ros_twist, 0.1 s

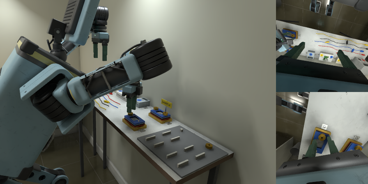R 425 -161 68, 0 0 -100, 84 54 0, 35. L 360 64 283, 0 0 -100, 0 100 0, 110. Base. Camera -10 -863 402, 53 80 -29, 84 -54 5

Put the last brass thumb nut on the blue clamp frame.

right_twist: {linear: {x: 0.081, y: -0.171, z: 0.011}, angular: {x: 0.01, y: 0.00, z: 0.90}}
right_gripper: {position: 0.035}
left_twist: {linear: {x: 0.000, y: 0.000, z: 0.000}, angular: {x: 0.00, y: 0.00, z: 0.00}}
left_gripper: {position: 0.110}
cmd_vel: {linear: {x: 0.000, y: 0.000}, angular: {z: 0.00}}
